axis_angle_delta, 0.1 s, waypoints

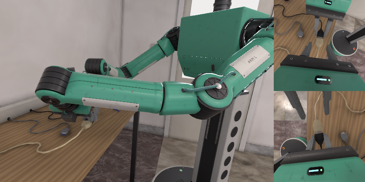R 643 -74 893, 21 33 -92, 83 -55 -1, 30. L 686 -12 926, -39 -59 -70, -83 55 0, 52. Camera 794 531 1169, -49 -83 -25, -87 49 6

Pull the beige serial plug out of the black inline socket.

right position: 0.0 0.1 -0.1; rotation: 0.50 -0.39 0.77 0.1; gripper: 1.9
left position: -0.9 -1.3 -1.8; rotation: 0.36 -0.04 0.93 0.9
